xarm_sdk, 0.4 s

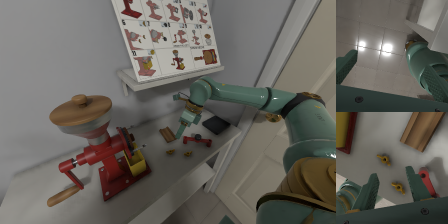R 434 -294 100, 9 36 -93, 53 -81 -26, 46. L 330 465 182, 0 0 -100, 0 -100 0, 110. Base. Head -34 34. Camera 171 -50 455, 68 -47 -56, -57 -83 0
right.set_servo_cartesian([434.3, -294.4, 100.3, -164.3, -15.3, 28.7])
right.set_gripper_position(353)
left.set_servo_cartesian([330.2, 464.6, 181.6, -179.9, 0.2, 0.1])
left.set_gripper_position(850)
base.move(0.0, 0.0, 0.0)
head.move(-34.4, 34.4)

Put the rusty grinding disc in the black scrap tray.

right.set_servo_cartesian([441.0, -253.8, 103.8, -148.2, -20.7, 14.8])
base.move(0.0, 0.1, 0.0)
